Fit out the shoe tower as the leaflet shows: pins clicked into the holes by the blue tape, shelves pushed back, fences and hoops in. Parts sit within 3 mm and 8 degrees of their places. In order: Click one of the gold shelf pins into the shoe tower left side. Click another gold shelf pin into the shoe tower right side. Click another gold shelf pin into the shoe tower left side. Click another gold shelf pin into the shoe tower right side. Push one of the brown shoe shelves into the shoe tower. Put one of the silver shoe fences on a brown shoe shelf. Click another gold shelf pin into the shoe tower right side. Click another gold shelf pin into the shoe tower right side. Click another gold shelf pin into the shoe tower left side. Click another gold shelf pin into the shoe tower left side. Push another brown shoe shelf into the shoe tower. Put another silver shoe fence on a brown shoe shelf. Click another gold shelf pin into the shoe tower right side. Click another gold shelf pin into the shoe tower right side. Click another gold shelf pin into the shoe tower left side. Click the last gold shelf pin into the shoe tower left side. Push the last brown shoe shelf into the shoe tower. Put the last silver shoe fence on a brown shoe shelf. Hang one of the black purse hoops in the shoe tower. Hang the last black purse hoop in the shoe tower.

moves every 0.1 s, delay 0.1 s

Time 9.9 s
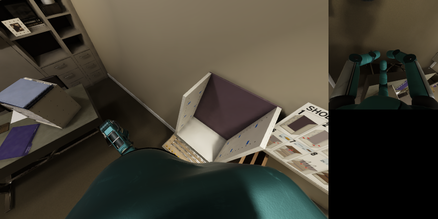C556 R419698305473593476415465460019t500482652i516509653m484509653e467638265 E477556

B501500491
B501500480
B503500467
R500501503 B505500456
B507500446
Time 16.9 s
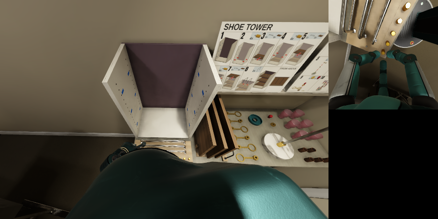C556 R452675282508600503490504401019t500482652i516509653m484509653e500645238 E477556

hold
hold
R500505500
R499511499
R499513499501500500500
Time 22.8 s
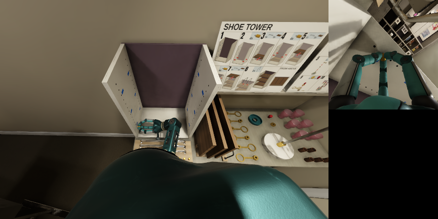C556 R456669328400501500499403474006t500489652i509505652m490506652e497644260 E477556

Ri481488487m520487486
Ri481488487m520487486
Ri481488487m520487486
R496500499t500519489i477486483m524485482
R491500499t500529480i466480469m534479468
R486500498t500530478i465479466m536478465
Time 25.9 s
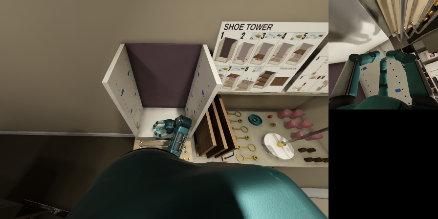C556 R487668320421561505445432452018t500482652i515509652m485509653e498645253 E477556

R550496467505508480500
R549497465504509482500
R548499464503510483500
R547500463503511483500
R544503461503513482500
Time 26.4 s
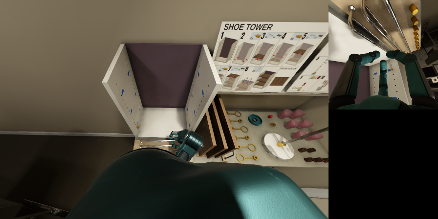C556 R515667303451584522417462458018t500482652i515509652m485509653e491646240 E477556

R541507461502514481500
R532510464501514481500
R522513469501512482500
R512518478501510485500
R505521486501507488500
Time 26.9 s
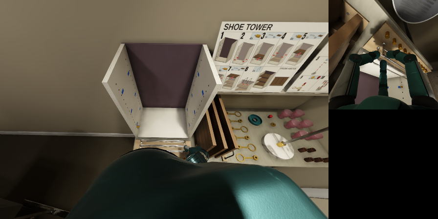C556 R535671284488593533402494479018t500482652i515509652m485509653e473643230 E477556

R501522493500503493500
R500521498500501497500
R500519500
R499517500
R499510500
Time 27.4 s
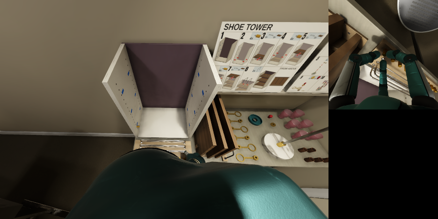C556 R537682280501594534401506486018t500482652i515509652m485509653e463639224 E477556

hold
hold
Rt500503500i499499501m503499500
R500500499t500505500i497498501m504497500
Rt500505500m505497500
Rt500505500i496498500m505497500
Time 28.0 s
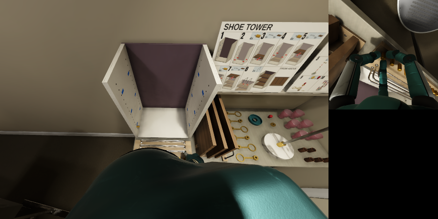C556 R537684280501594534401506486014t500485652i514508652m487508653e463639223 E477556

Rt500501500i495497500m501499500
Rt500506497i492495496m508495495
Rt500512493i485491490m516491489
R500500501t500515491i482490487m519489487
R500493501t500512494i486492491m515491491
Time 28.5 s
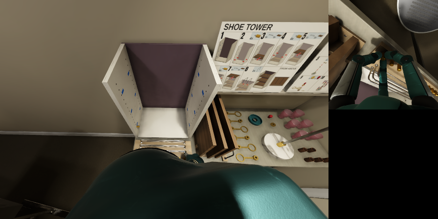C556 R537684279501594534401506486007t500488652i511506653m490506652e463639223 E477556

R500485501t500511494i486492491m514492491
R501480501
R501479502499499499500
R503480508495495495500
R505482515491491491500
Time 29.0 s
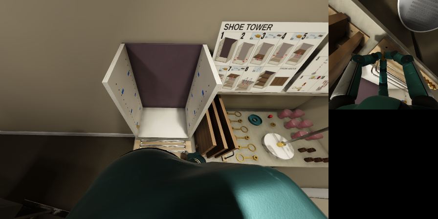C556 R537676280501594534401507485007t500488652i511506652m490506652e465639224 E477556

R504485522487488487500
R500488527485485483500
R494491530484483480500
R488493531483482479500
R482494531483482477500
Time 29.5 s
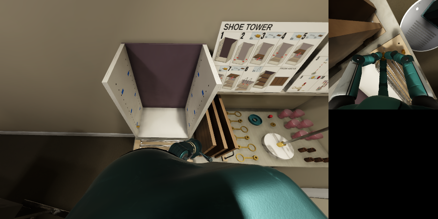C556 R538669291522597513412525459007t500488652i511506652m490506652e483643222 E477556

R479496530483481475500
R476498531483481474500t500512494i485491490m514491491
R474500531483481473500i484490490m515491491
R473502531483481472500t500513493i483490489m516490490
R474504530483482472500t500515492i481489487m518489488
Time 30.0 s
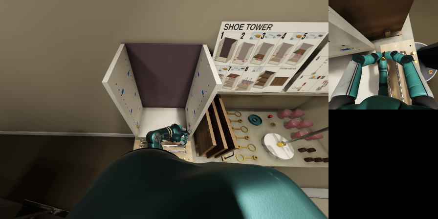C556 R528667308563577498450539423007t500488652i511506652m490506652e494645232 E477556

R479505529483484472500t500516491i480488486m519488487
R485506527484485473500i480488486m519488487
R497506522486488477500i480488486m519488487
R509505517488491482500i480488486m519488487
R520504511492494488500i481488487m518489488
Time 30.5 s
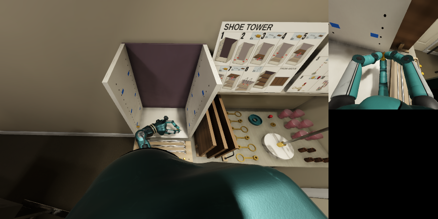C556 R520668322593536503493526404006t500489652i511506652m491505652e491646244 E477556

R527502505495496493500t500514492i483489488m516490489
R526501501498498497500t500513493i484490489m516490490
R520500500t500515492i481488487m518489488
R512500500t500512494i485490490m514491491
Rt500511494i486491491m513492492
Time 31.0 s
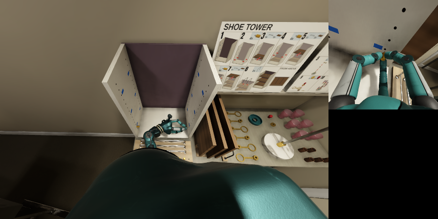C556 R531669326597524506502518402006t500489652i511506652m491505652e492646242 E477556

Ri486491491m513492492
Ri486491491m513491492
Ri486491491m513491492
R500500500500500498500
R500501500500500496500
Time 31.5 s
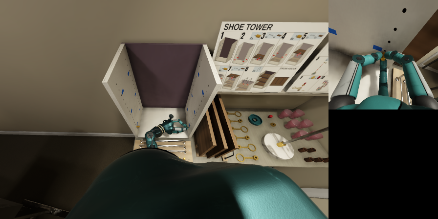C556 R532669326597524506502518402007t500488652i511506652m490506652e492646242 E477556

R501501500500500497500
R502501500
R504500500
R505500499i486491491m513491492
R506500499i486491491m513491492
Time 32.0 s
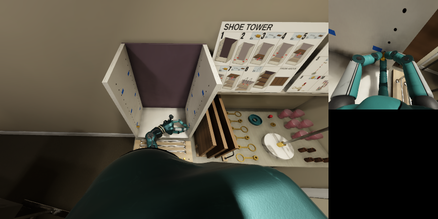C556 R534669326598520506503518402007t500488652i511506652m490506652e492646242 E477556

R506500499t500512494i485490490m514490491
R506500499t500514492i483488488m516489489
Rt500516491i481487486m518488487
Ri480487486m519488487
Ri481487486m518488487
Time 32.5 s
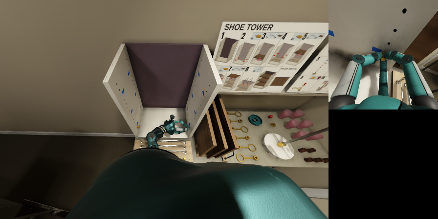C556 R535669326598520507503518402006t500489651i510506652m491505651e493646241 E477556

Rt500517491i480487485m519487487
R508501499t500526483i469481473m530481475
R513501497t500530478i465478465m535479467
R517501496t500530478i465478466m535479467
R521501495m536479466
R519501495
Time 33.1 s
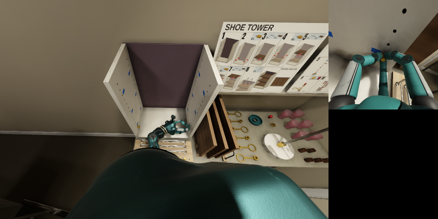C556 R538669325598520507504518402005t500489651i510506651m491505651e494646240 E477556

hold
R511501497
R503501499
R500501499
R501500499
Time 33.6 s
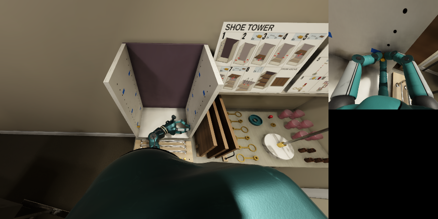C556 R537669325598520507503518402005t500489651i510506650m491505651e493646241 E477556

R501500499
hold
Rt500527482i467481471m533481471
R500500499t500513493i483490489m517490489
R499500500t500499500i499500500m501500500
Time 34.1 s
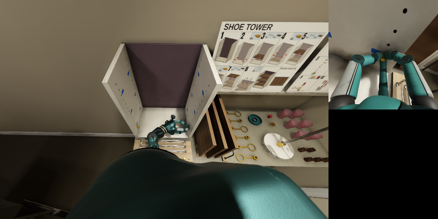C556 R536669326598520507503518402005t500489651i510506651m491505651e493646241 E477556

R495500500i501500500m499500500
R488500501t500499499i501500499m499501499
R481500501t500499499i501500499m499501499
R478500500
R478498497502502504500t500498501i501501501m497502501
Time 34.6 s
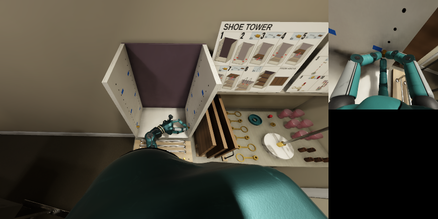C556 R531669326598520507503518402009t500487651i512507651m490506651e492646243 E477556

R478497492505504509500t500498501i502501501m497502501
R485495486508507514500t500498501i503501501m497502501
R496494480510510519500t500498501
R507493473513514524500t500498501m498501501
R516493468515516527500
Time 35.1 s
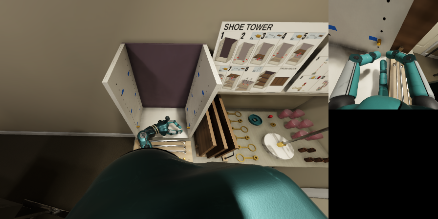C556 R523668320592539501489528405016t500484652i514508652m486508652e492646242 E477556

R522494466516518528500
R525496464515519528500
R526498464515519527500
R525500464516520526500
R522504464517520524500
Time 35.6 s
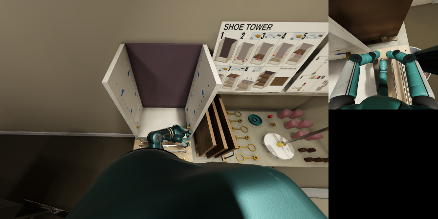C556 R533667301558581493442535426018t500483652i515509652m485509653e493645229 E477556

R518507465517519522500
R511508468518518519500
R503510472518516515500
R492511479518514511500
R481511485518512508500
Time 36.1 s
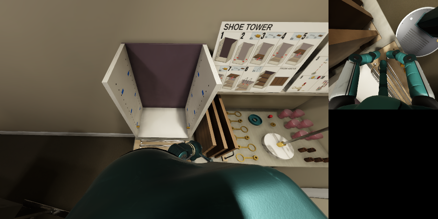C556 R539671284521597510411524462018t500482652i515509652m485509653e478642219 E477556

R477510491515508504500
R479511495510504502500
R486514499505502501500
R493518500502501501500
R498519500
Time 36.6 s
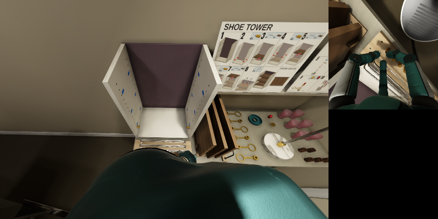C556 R530677280516594530405522480018t500482652i515509652m485509653e468633204 E477556

R500517500
R500512500
hold
hold
Rm501500500
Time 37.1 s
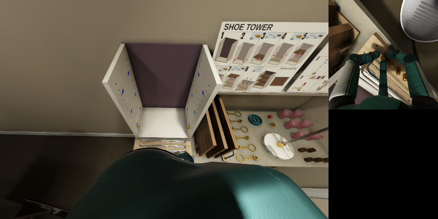C556 R529684280515594531405522480018t500482652i515508652m485509653e468633203 E477556

Rt500505500i497498500m504497500
hold
Rt500505500i496498500m505497500
Rt500505500i496498500m505497500
Rt500501499i499500499m501499499
Rt500507496i491495495m509495494
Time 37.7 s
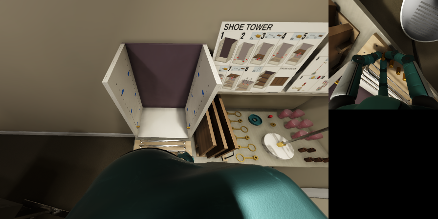C556 R529684280515594531405522480010t500487653i512507653m489506653e468633203 E477556

Rt500513492i484490489m517490488
Rt500517490i479488486m521488485
R500495500t500516491
R500488500
R501483501t500515492m520489487
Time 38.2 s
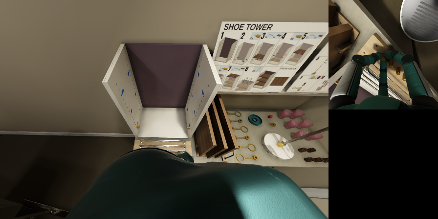C556 R529683280515594531405522480006t500489651i511506651m490506652e468633203 E477556

R501481501
R506482501503501500500
R514484501507503500500
R521487499510505500500
R525489497513507501500
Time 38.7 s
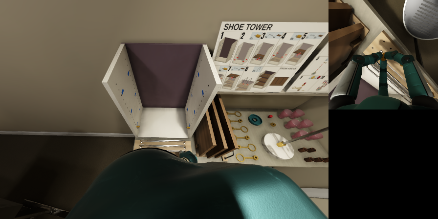C556 R532674280516592535404523483006t500489651i511506651m490506652e463633207 E477556

R527488495514508502500
R528486493514508503500
R529482490515507504500
R530476487516506505500
R531467487518503505500
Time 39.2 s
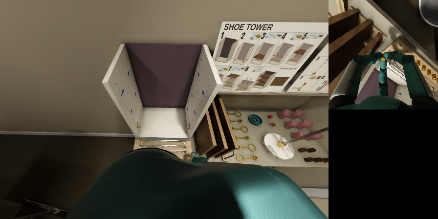C556 R546666277518582555402520502006t500489651i511506651m490505652e456637234 E477556

R532455488520500505500
R530447491520498506500
R524442496520497507500
R516443502519496507500
R508450508518495507500
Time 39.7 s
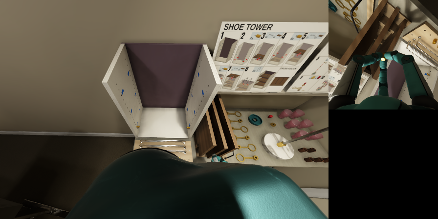C556 R562641273511559580401508508006t500489651i511506651m490505652e486646243 E477556

R499459513516494507500
R490470516514493508500
R480481522512490509500
R469490529512487512500
R460498535510485514500
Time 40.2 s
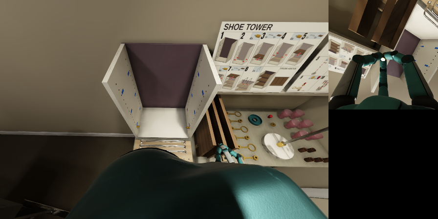C556 R559620281493534594400492495006t500489651i511506651m490505652e501646239 E477556

R454505538507485514500
R452511540504485513500
R453515540501486512500
R455519541497488511500
R457522541494490511500
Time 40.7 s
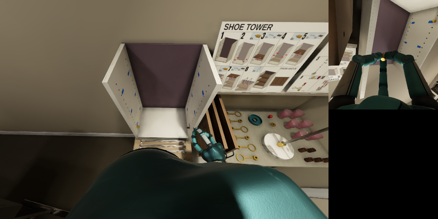C556 R534623302460518590411470467006t500489651i511506651m491505652e488646241 E477556

R458525542493491510500
R460527543492491509500
R462529543491492508500
R464530544490493507500
R464531544489493507500
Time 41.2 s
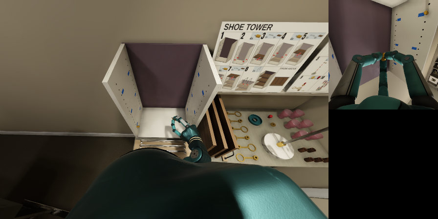C556 R511636324441519579426449457006t500489651i511506651m491505652e485645236 E477556

R465531544488492507500
R466532545487492507500
R466533546486491507500
R466532545486489509500
R468531543485487511500
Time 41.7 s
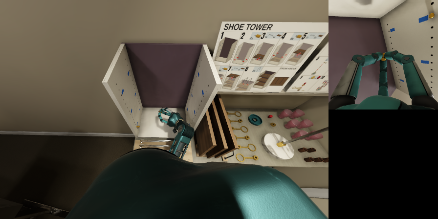C556 R491653348426525563442429460006t500489651i511506651m491505652e496646248 E477556

R472528539485486512500
R476523533486486512500
R478518526488487512500t500514492i480488486m520490487
R477513520489487512500m520490487
R475508514491489510500m520490487
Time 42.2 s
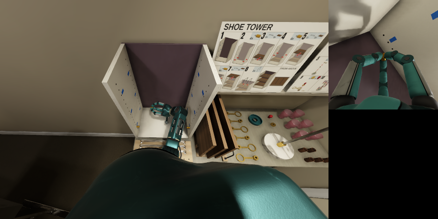C556 R475667366408518536471410469006t500489651i511506651m490505651e503637277 E477556

R473505508494493506500m520490487
R473503504496496503500m520490487
R478501501m520490487
R485499501m520490487
R493500500m520490487
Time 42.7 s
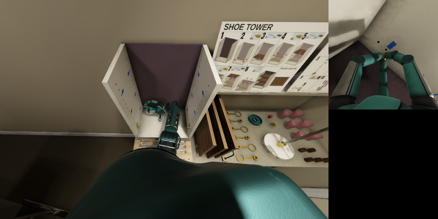C556 R461669370403510522485404476006t500489651i511506651m490505651e502630290 E477556

Rm520490487
Rm520490487
Rm520490487
Rm520490487
Rm520490487
R499500500500500501500m520490487
R497501500m520490487
